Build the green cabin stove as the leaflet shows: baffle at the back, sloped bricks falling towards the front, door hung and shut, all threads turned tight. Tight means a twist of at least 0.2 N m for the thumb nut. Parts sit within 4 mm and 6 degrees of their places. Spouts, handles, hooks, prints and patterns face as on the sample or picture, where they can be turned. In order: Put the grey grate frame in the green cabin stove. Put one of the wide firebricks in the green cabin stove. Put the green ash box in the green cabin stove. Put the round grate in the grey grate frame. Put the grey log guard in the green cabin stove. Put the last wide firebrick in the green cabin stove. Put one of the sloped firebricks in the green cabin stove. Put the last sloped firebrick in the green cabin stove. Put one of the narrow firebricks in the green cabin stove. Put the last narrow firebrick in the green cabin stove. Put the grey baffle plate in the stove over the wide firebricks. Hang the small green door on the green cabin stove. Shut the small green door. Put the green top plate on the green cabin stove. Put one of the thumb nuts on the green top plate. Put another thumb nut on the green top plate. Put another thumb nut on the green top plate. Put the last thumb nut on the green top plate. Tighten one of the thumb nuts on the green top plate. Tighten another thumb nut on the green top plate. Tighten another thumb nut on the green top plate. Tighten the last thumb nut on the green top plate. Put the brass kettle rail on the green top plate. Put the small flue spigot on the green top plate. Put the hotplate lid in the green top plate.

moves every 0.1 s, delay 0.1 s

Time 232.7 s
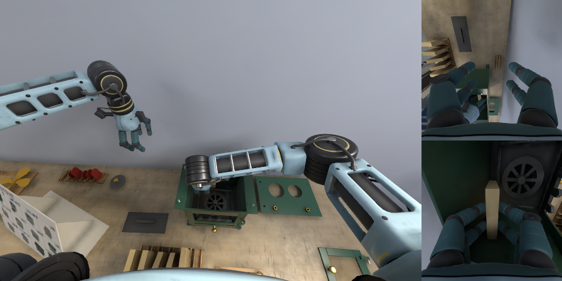C550 R495646311502595530497530405013t519486631i519516631m481515630r481486630e568577293 L441604329500600500505500600055t518536631i519465631m481464631r481536631e389546273

R501508498
R501505498
hold
hold
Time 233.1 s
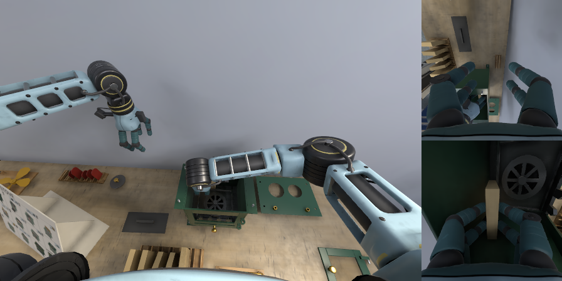C550 R495649311502595530497530405013t519486631i519516631m481515630r481486630e568578293 L441604329500600500505500600055t518536631i519465631m481464631r481536631e389546273

R501499499t500517493i500471484r500528485
hold
hold
hold
hold
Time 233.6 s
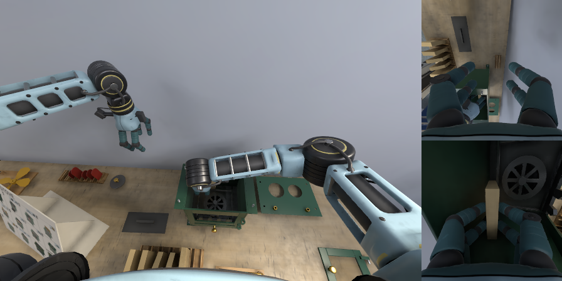C550 R495649311502595530497530405013t519486631i519516630m481515630r481486630e568578292 L441604329500600500505500600055t518536631i519465631m481464631r481536631e389546273

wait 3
Rt500516493i500472485m500474486r500526486
Rt500508497i500486494m500487494r500513494
Rt500499500i500501500m500501500r500499500
Rt500498500i500502500m500502500r500498500
Rt500496500i500504500m500504500r500496500
Rt500496500i500504500m500504500r500496500
hold
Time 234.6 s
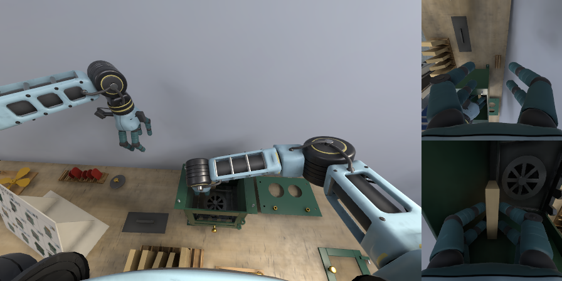C550 R495649311502595530497530405019t519483631i519519631m481518630r481483631e568578292 L441604329500600500505500600055t518536631i519465631m481464631r481536631e389546273

Rt500497500i500501500m500501500
Rr500498500
R501499499505500500500t500498500m500501500
R502498499512501500500
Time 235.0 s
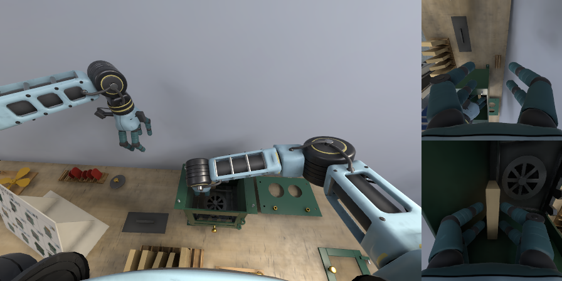C550 R495649311502595530497530405026t519479631i519521631m481521630r481479631e568578292 L441604329500600500505500600055t518536631i519465631m481464631r481536631e389546273

R502496500519501499500i500501500
R502493501525501499500
R501491504526500499500
R501490506524500499500
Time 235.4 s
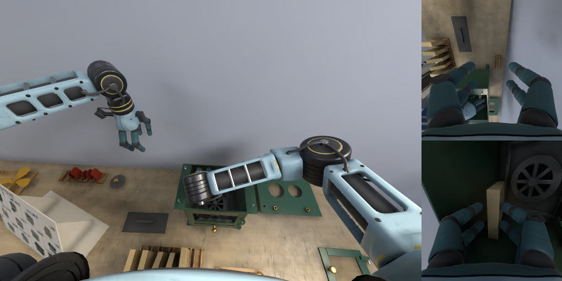C550 R495648312503588547496547412027t519478631i519522631m481522631r481479631e567578292 L441604329500600500505500600055t518536631i519465631m481464631r481536631e389546273

R501492506517500500500
R501495503510500500500
R501489497503500500500
R501477490499500500500e500486504
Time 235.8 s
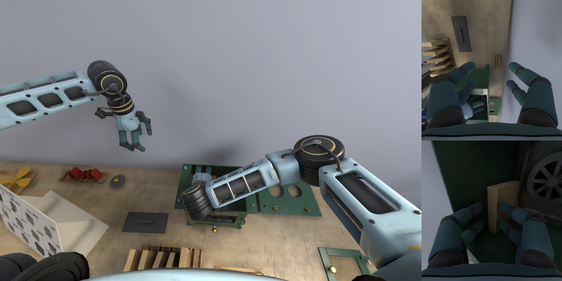C550 R495644314503575566497566425028t519478631i519522631m481522631r481479631e564578293 L441604329500600500505500600055t518536631i519465631m481464631r481536631e390546273

R501460487490500500500e505469508
R501446488478501501500e513463508
R505444491471507503500e519469505
R510450496470516506500
